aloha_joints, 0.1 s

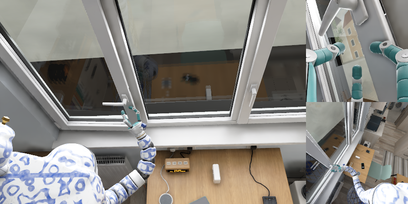R joints 47 -3 -6 26 114 -28 53, 604 -262 1295, 65 48 59, 74 -23 -63, 46, tips 0 -31 146, 28 16 147, -26 15 146. Torso joints 834. Camera -214 -609 2613, 55 12 -83, 3 -99 -12
[0.829, -0.052, -0.103, 0.451, 1.997, -0.493, 0.922, 0.32, 0.000, -0.031, 0.146, 0.028, 0.016, 0.147, -0.026, 0.015, 0.146, 0.834]

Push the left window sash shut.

[0.798, -0.042, -0.108, 0.446, 1.978, -0.477, 0.947, 0.32, 0.000, -0.030, 0.147, 0.028, 0.016, 0.147, -0.027, 0.015, 0.146, 0.834]
